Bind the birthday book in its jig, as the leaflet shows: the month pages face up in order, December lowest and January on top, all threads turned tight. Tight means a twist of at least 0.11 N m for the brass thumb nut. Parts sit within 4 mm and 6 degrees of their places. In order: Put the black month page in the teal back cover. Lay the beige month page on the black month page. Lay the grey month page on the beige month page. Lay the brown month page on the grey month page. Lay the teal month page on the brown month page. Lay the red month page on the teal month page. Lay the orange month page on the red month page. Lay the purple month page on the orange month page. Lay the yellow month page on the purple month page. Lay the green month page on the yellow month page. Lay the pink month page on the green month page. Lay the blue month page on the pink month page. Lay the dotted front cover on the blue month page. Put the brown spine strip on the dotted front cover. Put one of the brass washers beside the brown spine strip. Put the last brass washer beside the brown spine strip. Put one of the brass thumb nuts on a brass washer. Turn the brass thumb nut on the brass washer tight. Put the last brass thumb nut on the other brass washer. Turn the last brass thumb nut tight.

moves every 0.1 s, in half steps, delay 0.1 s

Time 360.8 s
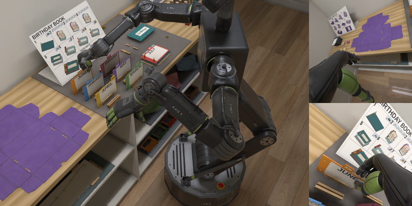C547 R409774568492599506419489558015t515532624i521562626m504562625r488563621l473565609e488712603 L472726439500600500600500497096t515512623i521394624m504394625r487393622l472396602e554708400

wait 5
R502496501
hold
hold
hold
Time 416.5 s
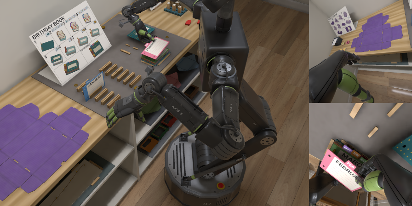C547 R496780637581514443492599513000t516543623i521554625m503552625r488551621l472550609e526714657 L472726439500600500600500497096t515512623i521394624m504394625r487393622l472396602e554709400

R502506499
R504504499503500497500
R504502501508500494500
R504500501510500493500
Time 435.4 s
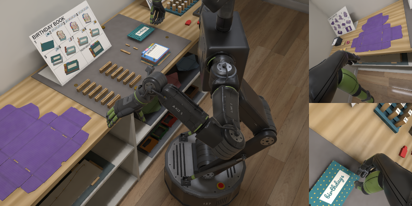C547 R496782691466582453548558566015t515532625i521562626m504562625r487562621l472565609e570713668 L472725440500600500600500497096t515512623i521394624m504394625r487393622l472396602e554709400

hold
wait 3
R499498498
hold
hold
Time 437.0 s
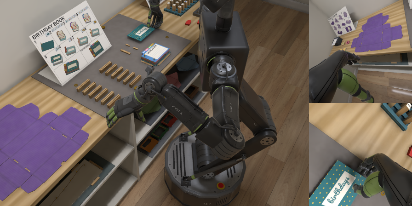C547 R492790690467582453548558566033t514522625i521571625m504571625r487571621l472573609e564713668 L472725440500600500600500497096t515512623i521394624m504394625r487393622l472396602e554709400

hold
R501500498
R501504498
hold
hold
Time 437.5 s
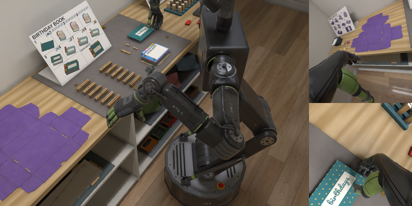C547 R492791690467582453548557566033t514522625i521571625m504571625r487571621l472573609e564713668 L472725440500600500600500497096t515512623i521394624m504394625r487393622l472396602e554709400

hold
R500500500
R500504500
R501502498
hold
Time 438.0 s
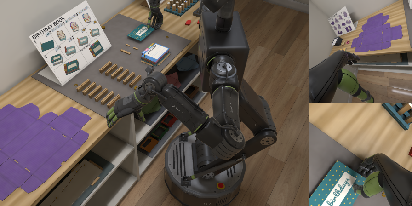C547 R493792690467582453548557567033t514522625i521571625m504570625r487571621l472573609e564713668 L472725439500600500600500497096t515512623i521394624m504394625r487393622l472396602e554709400

hold
Rm500502501
hold
R496498491
R490498483
R488496478
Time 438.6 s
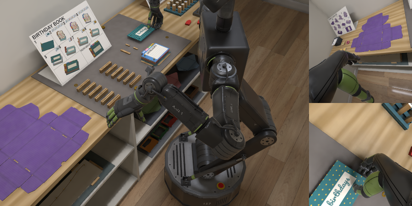C547 R492792689467582453548557567033t514522625i521571625m504571625r487571621l472573609e564713668 L472725440500600500600500497096t515512623i521394624m504394625r487393622l472396602e554709400

R487490480498500501500
R488482484494500505500
R487474488492500506500
R484468485492500506500m500499500
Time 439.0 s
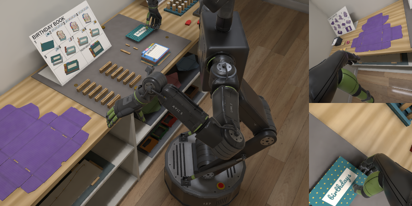C547 R489790685466581452547559565034t514522625i521571625m504572626r487572621l472573609e564713668 L472725440500600500600500497096t515512623i521394624m504394625r487393622l472396602e554709400

R479462479494500505500
R474454474500500500500
R473444469507500496500
R473440463510500493500
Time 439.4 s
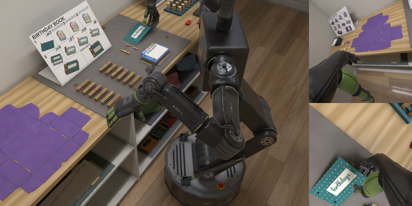C547 R484780680464579450546562564033t514522625i521571625m504571626r487572621l472573609e562712668 L472725440500600500600500497096t515512623i521394624m504394625r487393622l472396602e554709400

R474440461514500489500
R471444458518500487500
R469446458520500487500
R467452455519500485500
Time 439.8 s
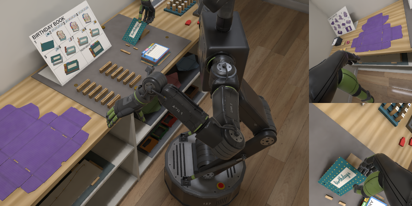C547 R479770673470586458550552570033t514522625i521571625m504571626r487572621l472573609e557710668 L472725440500600500600500497096t515512623i521394624m504394625r487393622l472396602e554709400

R469460456519500485500
R475478464515500490500e450480487
R484498475508500494500e467486491
R490510485503500497500
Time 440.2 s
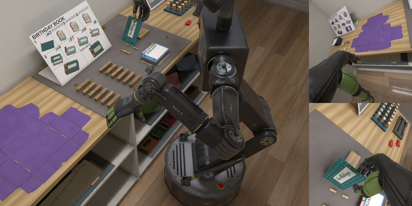C547 R473762664479594472555535576033t514522625i521571625m504571626r487572621l472573609e544705665 L471725439500600500600500497096t515512623i521394624m504394625r487393622l472396602e554709400

R495516490
R499510496
hold
hold
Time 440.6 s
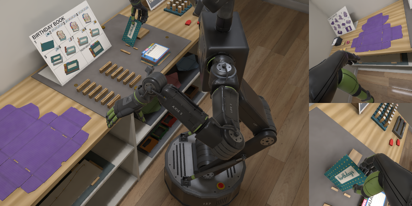C547 R471765663480594472555534576033t514522625i521571625m504571626r487572621l472573609e542705664 L472725439500600500600500497096t515512623i521394624m504394625r487393622l472396602e554709400

hold
Rt501506500i500497501m500494500r500495500l500495500
hold
Rt500506499i500496500m500494499l500495500
Rt500505500i500494500m500494500r500495500l500495500
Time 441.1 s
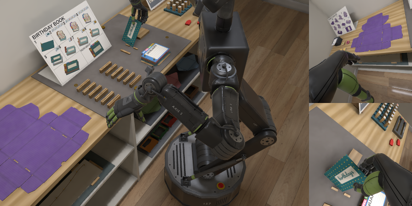C547 R471765663480594472555534576024t515528625i521568626m504565626r487567621l472569609e543705664 L472725439500600500600500497096t515512623i521394624m504394625r487393622l472396602e554709400

Rt500504500i500494500m500494500l500495500
Rt500503500i500495500r500496500l501495500
Rt500504500i500494500m500494500r500495500l501494500
Rt500505500i500494500m500494500l500495500
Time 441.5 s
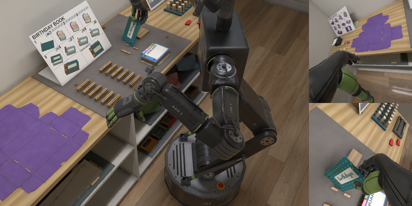C547 R471765663480594472555534576013t515532624i521562626m504559626r487562621l473563609e543705664 L472725439500600500600500497096t515512623i521394624m504394625r487393622l472396602e554709400

Ri500494500m500494500r500495500l500495500
Rt500505500i500493500m500494500r500495500l500495500
Rt500505500i500493500r500495500l500495500
Rt500505500i499494500r500495500l500495500
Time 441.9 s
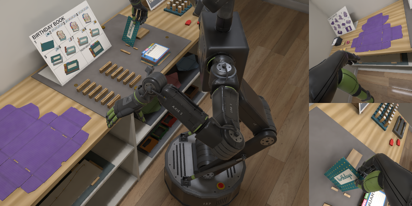C547 R471765663480594472555534576001t515537625i522555627m504552626r487556621l472556609e543705664 L472725439500600500600500497096t515512623i521394624m504394625r487393622l472396602e554709400

R506498502496498505500t500502499i499496499m500499499r500492500l500494500
R517496507488498511500t501514494i499491496m500495497r500492500l500494500
R530496513477498521500t503527487i499486493m500492495
R541498518469498528500t505536481i499484492m501491495r501495498
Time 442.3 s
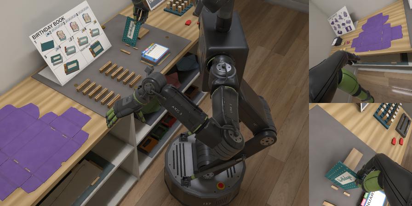C547 R474765664473589464551545573000t515537624i521551626m504550625r487548622l472550609e550707667 L471726439500600500600500497096t515512623i521394624m504394625r487393622l472396602e554709400

R548506520464496531500m501492496r502495498
R548516520463496533500t504534483i498481491m501491496
R546524520463496533500t503531484i501478490r501498499
R544528519463496533500i501477489
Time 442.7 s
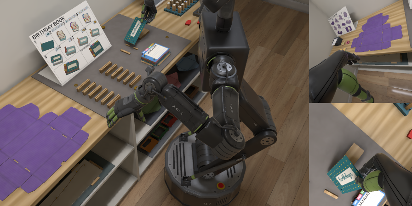C547 R483767667455567441535574558000t518541623i521554626m505550625r488546621l472549609e572714668 L472725440500600500600500497096t515512623i521394624m504394625r487393622l472396602e554709400

R542530519463496533500
R543532517463496533500e558528488
R539528516466496530500
R530522513474498526500
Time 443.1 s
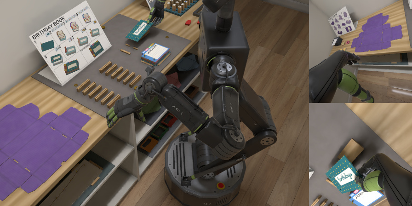C547 R492773670444536425513593535000t517541623i521554626m505550625r488546621l472549609e584719666 L472725440500600500600500497096t515512623i521394624m504394625r487393622l472396602e554709400

R519514508485498516500
R508504502494500507500
Rt500531484r500499499
hold
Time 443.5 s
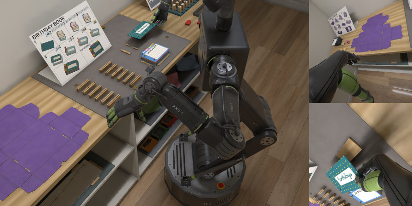C547 R494774672442526423506596528000t517541623i521554626m505550625r488546621l472549609e587721665 L472725440500600500600500497096t515512623i521394624m504394625r487393622l472396602e554709400

hold
R507500483502498501500
R516500467504496501500
R522500452505494504500
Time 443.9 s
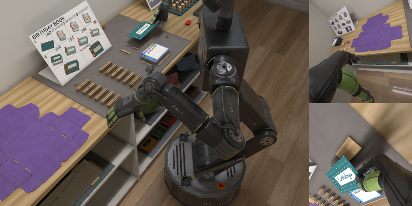C547 R496775668443527422505595530000t517541624i521554626m505550625r488546621l472549609e589721664 L472725440500600500600500497096t515512623i521394624m504394625r487393622l472396602e554709400

R527500441509494505500
R529502436509494505500
R529502436508494507500t499530484r500499500e548512477
R529502436508494507500
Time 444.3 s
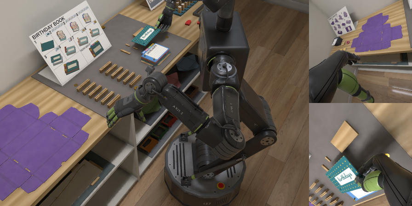C547 R502775655445530422500593536000t517541624i521554626m504550625r488547621l472549609e600722660 L472725439500600500600500497096t515512623i521394624m504394625r487393622l472396602e554709400

R529502436507494504500
R529504436507492504500
R529504437509492505500e538500476
R526506447507494504500
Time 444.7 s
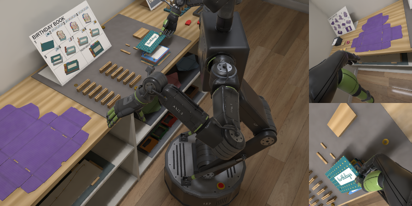C547 R509776641448533421495591542000t517541624i521554626m504550625r487547621l472549609e609722655 L472725439500600500600500497096t515512623i521394624m504394625r487393622l472396602e554709400

R521506458
R517508472502498501500
R511508484
R506506493
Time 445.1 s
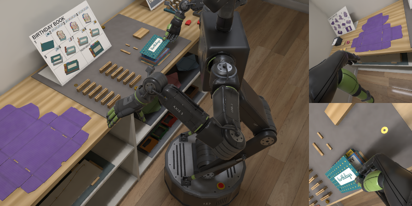C547 R513778634449534421493590544000t517541624i521554626m504550625r487547621l472549609e613722652 L472725439500600500600500497096t515512623i521394624m504394625r487393622l472396602e554709400

hold
Rt498530485
R498498501
hold
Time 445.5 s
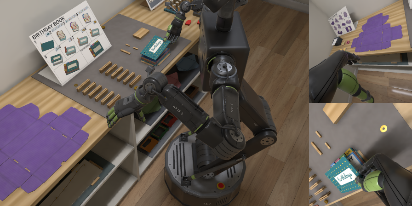C547 R513778634449534421493590544000t516541624i521554626m504550625r487547621l472549609e614722652 L472725439500600500600500497096t515512623i521394624m504394625r487393622l472396602e554709400

hold
hold
R498500501
hold
hold
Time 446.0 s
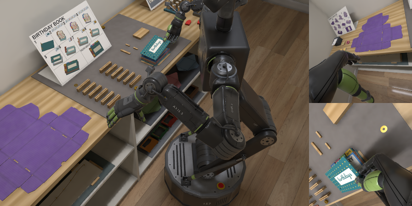C547 R513779634449534421493590544000t516541624i521554626m504550625r487547621l472549609e613722652 L472725439500600500600500497096t515512623i521394624m504394625r487393622l472396602e554709400

hold
R500500500495502496500
R500502500491502495500
R500504500493502496500
R500506500
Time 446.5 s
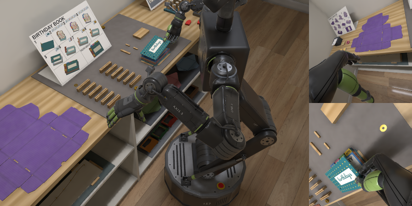C547 R513779634449532420495591540000t516541624i521554626m504550625r487547621l472549609e613722653 L472725439500600500600500497096t515512623i521394624m504394625r487393622l472396602e554709400

R500506500t497530484
R498508499
R498508499
R498510499499500502500
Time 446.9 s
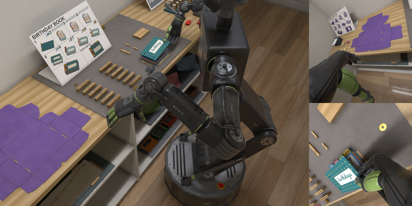C547 R513781634449532420496592540000t516541624i521554626m504550625r487547621l472549609e612722653 L472725439500600500600500497096t515512623i521394624m504394625r487393622l472396602e554709400

R500512500497500503500
R500514500e499514498
R499508502498500501500
hold
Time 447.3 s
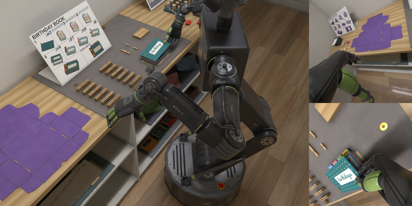C547 R513783634449530420495592538000t516541624i521554626m504550625r487547621l472549609e612723653 L472725439500600500600500497096t515512623i521394624m504394625r487393622l472396602e554709400

hold
R500504500498500499500
R500508500496500501500
R499510502495500503500
